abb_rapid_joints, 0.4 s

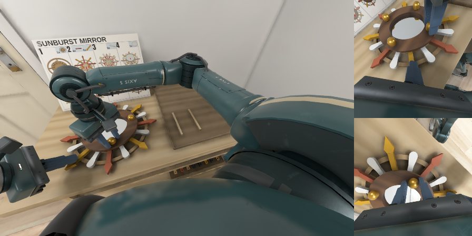R joints 88 17 -83 101 -91 97 -127, 407 -9 850, 0 0 -100, -50 87 0, 32. L joints 109 61 -123 126 -90 26 152, 422 113 836, 31 -65 -70, -94 -13 -30, 0. Torso joints 258. Base. Head -37 46. Camera 93 -49 1187, 56 -42 -72, -61 -80 0
T_ROB_R: MoveAbsJ [87.6,17.3,-82.8,100.7,-91.1,96.9,-126.7], vmax, fine, tool0;
T_ROB_R: g_MoveTo 31.8;
T_ROB_L: MoveAbsJ [108.6,60.9,-122.6,126.0,-90.0,25.8,152.0], vmax, fine, tool0;
T_ROB_L: g_MoveTo 0.0;
Set_torso [258.1];
Set_base [0.0,0.0,0.0];
Set_head [-37.3,45.8];

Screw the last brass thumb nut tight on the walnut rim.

T_ROB_R: MoveAbsJ [87.6,17.5,-82.9,100.9,-91.1,96.6,-158.3], vmax, fine, tool0;
T_ROB_R: g_MoveTo 15.5;
T_ROB_L: MoveAbsJ [108.4,60.6,-122.9,125.9,-90.2,26.0,152.2], vmax, fine, tool0;
T_ROB_L: g_MoveTo 0.4;
Set_base [-0.1,-0.1,0.0];
